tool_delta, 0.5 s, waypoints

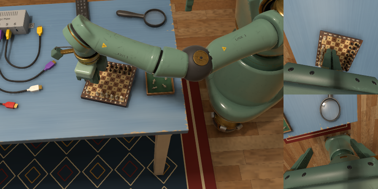R 133 686 735, 0 100 0, -6 0 100, 110. L -157 752 453, -1 100 0, 23 0 97, 3. Camera 1600, -2 88 47, 100 2 0

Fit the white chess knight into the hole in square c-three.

R500500500 L497505526499500500497
